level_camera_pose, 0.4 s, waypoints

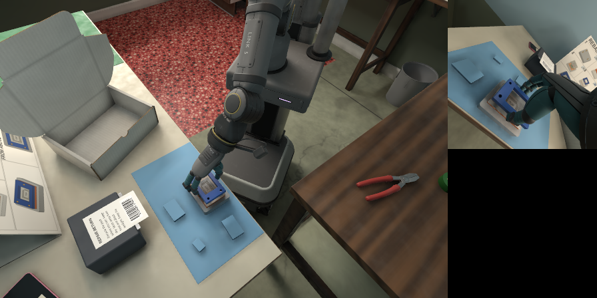R -29 552 296, 1 100 1, -81 1 -59, 52, tips 13 8 104, 17 72 105, 4 73 105. Base. Camera 604, 2 81 58, 100 -2 0
R493638324501600501419501441052t500500500i500500500m500500500 B500500500

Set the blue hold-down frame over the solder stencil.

R493641324501600501419501441037t500509500i500494500m500497500
